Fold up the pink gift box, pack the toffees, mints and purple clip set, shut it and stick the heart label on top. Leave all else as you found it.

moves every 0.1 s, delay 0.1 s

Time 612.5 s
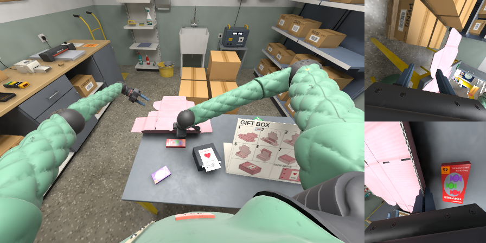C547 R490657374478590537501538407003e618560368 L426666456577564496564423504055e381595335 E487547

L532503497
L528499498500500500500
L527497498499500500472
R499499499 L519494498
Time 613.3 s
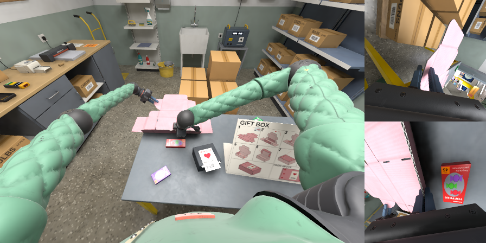C547 R490657374479590537500538407003e617560368 L446667456576564495564424505009e385596336 E487547

L500497498500500500500
hold
hold
hold
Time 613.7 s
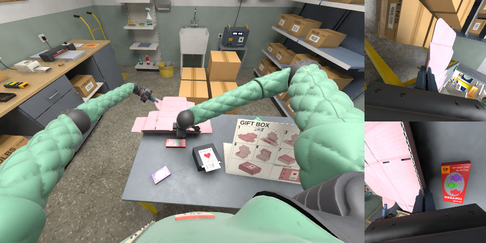C547 R490657374478590537500538408003e618560368 L447665456577564496564423506002e384596336 E487547

R500500499500500499500 L499492497506501500500e503499502
L499484495512501499500e486499494
R500500499 L498480493514502498500e482500490
R500500499500501499500 L499480493514502497500
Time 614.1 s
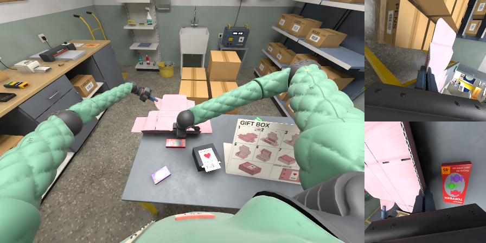C548 R490657374478590537500538407003e617560368 L446661455577563504563423497002e377595333 E487547

L499480494514502497500
L499480494514502498500
R500500500 L499480492515502496500
R499501500 L499480490515503494500
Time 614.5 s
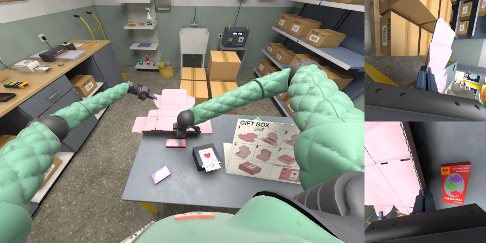C547 R490658374479591537500538407003e618560368 L446653454580558516560423480002e366596326 E487547

R499501499 L498481488515503495500
R499500500 L499482488515503497500
L499483487515504497500e493511489
R500500501 L500483486514504497500
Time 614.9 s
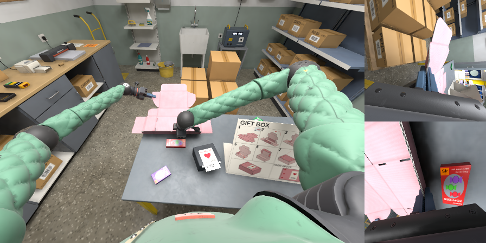C547 R491659374479591536500537407003e618561368 L446646450584548526554426461002e358600317 E487547

R500500501 L500484484515503498500
L501486482515503498500
R499500501 L501485480516504498500
L501486479515504498500
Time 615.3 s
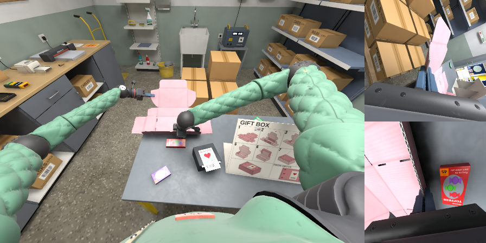C547 R491659374479591536500537407003e618561368 L445639444586538534551435444002e351605309 E487547

L501486479515504498500
L501487480515503498500e498518485
L501488479516504498500
L501489478516505498500
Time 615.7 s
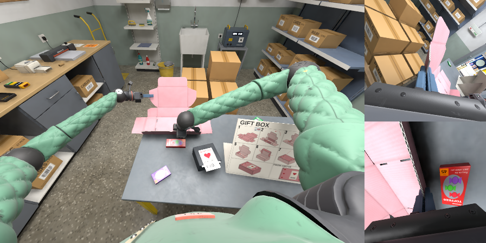C547 R491659374479591536500537407003e618561369 L445634437588527539548450428002e346612300 E487547

L501492476516505498500
L501492476517506498500
L501493476517506498500e507525485
L501494476517506498500
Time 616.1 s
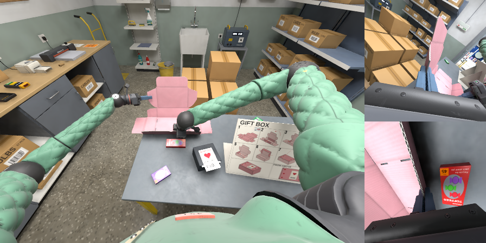C547 R491659374479591536500537407003e618561369 L445630428591514539541469414002e346622291 E487547

L501495476516507499500
L501496476516507499500
L501498476516507499500
L501500477516507500500
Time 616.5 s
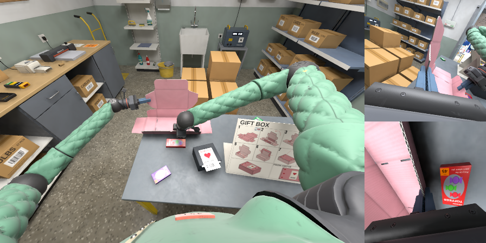C547 R491659374480591537500537407003e617561369 L445628418594504534534491406002e348632283 E487547

L502501477516508500500e510515494
L501502477516508500500
R500500500 L501502478515508501500
L501503478515508501500
